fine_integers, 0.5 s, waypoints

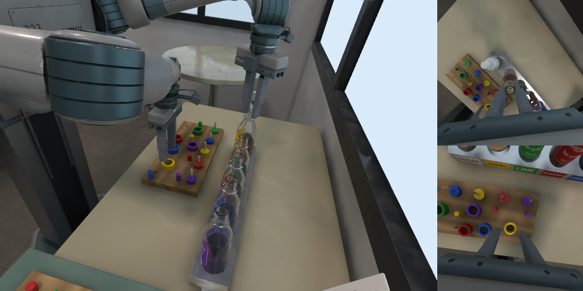R 396 65 84, 0 -1 -100, 15 -99 0, 53. L 613 164 248, 0 0 -100, 91 -41 0, 26. Base. Camera 735 -447 559, -26 77 -59, 92 38 9
39574,6547,8353,31273,2410,-13,5350,61316,16400,24754,26335,17065,-5,2575,0,0,0

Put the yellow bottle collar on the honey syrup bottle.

39789,6492,3855,31273,2409,-11,5350,61193,16474,21377,26407,16947,-25,20,11,-6,0
